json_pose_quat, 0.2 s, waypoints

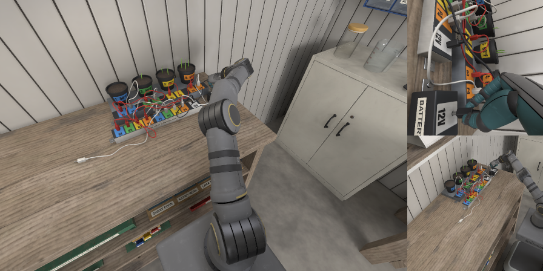R 619 -301 77, 40 -30 -87, 76 64 13, 2, tips 11 28 105, 15 46 106, 5 38 53. Base. Head -30 49. Camera 8 118 570, 57 -33 -75, -51 -86 0
{"arm": {"position": [0.619, -0.301, 0.077], "rotation": [0.254, 0.421, 0.869, -0.050], "gripper": 0.002, "thumb": [0.011, 0.028, 0.105], "index": [0.015, 0.046, 0.106], "middle": [0.005, 0.038, 0.053]}, "base": [0.000, 0.000, 0.000], "head": [-0.532, 0.849]}

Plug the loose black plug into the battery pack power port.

{"arm": {"position": [0.619, -0.301, 0.072], "gripper": 0.000, "thumb": [0.014, 0.039, 0.101], "index": [0.016, 0.033, 0.101]}}
